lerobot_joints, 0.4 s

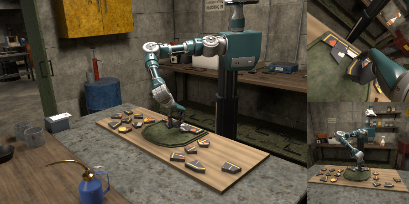R joints 55 90 -85 99 118 -80 -128, 283 -403 84, 1 0 -100, -60 80 0, 51, tips 15 14 124, 23 81 126, 6 78 125, -10 42 56, -22 42 51. Torso joints 774. Base. Camera 1536 -539 636, -95 2 -32, 4 100 -6
{"j1.pos": 55.0, "j2.pos": 89.7, "j3.pos": -85.4, "j4.pos": 99.0, "j5.pos": 117.7, "j6.pos": -79.7, "j7.pos": -128.1, "grip.pos": 53, "thumb_x.pos": 15.2, "thumb_y.pos": 13.6, "thumb_z.pos": 124.5, "index_x.pos": 23.1, "index_y.pos": 81.5, "index_z.pos": 125.5, "middle_x.pos": 5.8, "middle_y.pos": 78.1, "middle_z.pos": 125.2, "ring_x.pos": -10.2, "ring_y.pos": 42.4, "ring_z.pos": 55.9, "little_x.pos": -21.8, "little_y.pos": 41.6, "little_z.pos": 50.7, "t1.pos": 773.9, "forward.pos": 0.0, "left.pos": 0.0, "turn_left.pos": 0.0}

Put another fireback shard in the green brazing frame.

{"j1.pos": 51.5, "j2.pos": 95.4, "j3.pos": -86.8, "j4.pos": 92.3, "j5.pos": 114.6, "j6.pos": -85.2, "j7.pos": -149.0, "grip.pos": 38, "thumb_x.pos": 18.3, "thumb_y.pos": 51.4, "thumb_z.pos": 114.3, "index_x.pos": 21.7, "index_y.pos": 60.9, "index_z.pos": 122.4, "middle_x.pos": 5.4, "middle_y.pos": 58.7, "middle_z.pos": 119.3, "ring_x.pos": -10.4, "ring_y.pos": 42.7, "ring_z.pos": 55.9, "little_x.pos": -21.2, "little_y.pos": 40.8, "little_z.pos": 51.1, "t1.pos": 774.0, "forward.pos": 0.0, "left.pos": 0.0, "turn_left.pos": 0.0}
